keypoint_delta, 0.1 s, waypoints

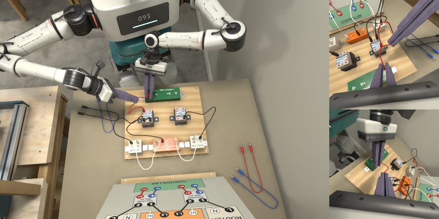R -145 803 403, 71 70 5, 48 -43 -76, 2. L -92 864 453, -13 83 -54, -97 0 24, 10. Base. Camera 930, -2 91 40, 100 2 0

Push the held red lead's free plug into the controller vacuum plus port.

R501499499501499498496503505 L500507499510500499490500504 B500500500
